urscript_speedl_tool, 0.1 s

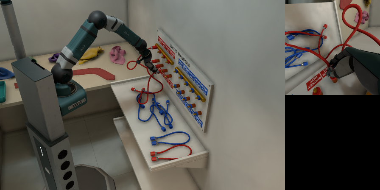R 89 1042 1675, 69 68 -25, -25 54 80, 14, tips 12 32 126, 22 59 127, 4 63 129. Base. Camera 2046, 0 59 81, 100 0 0

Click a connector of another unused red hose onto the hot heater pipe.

speedl(in_tool([-0.043, -0.008, 0.022, 0.00, -0.01, -0.08]), a=5)
rq_move(254)
set_thumb([0.000, 0.000, 0.000])
set_index([0.000, 0.000, 0.000])
set_middle([0.000, 0.000, 0.000])
set_base([0.000, 0.000, 0.00])
